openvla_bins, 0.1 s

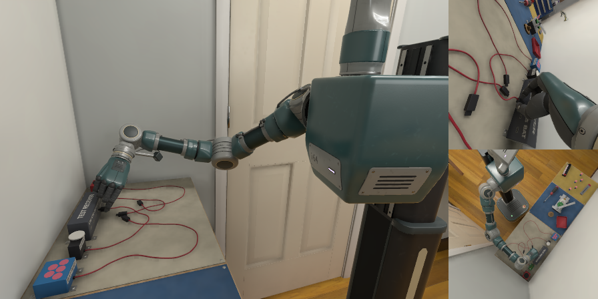R -338 164 667, -41 91 7, 30 21 -93, 2, tips 16 34 124, 16 57 125, 6 45 63, -10 43 56, -22 42 51. Base. Camera 383, 1 -96 -28

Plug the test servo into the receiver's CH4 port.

128 128 128 128 128 128 0 128 128 128 128 128 128 128 128 128 128 128 128 128 128 128 128 128 128
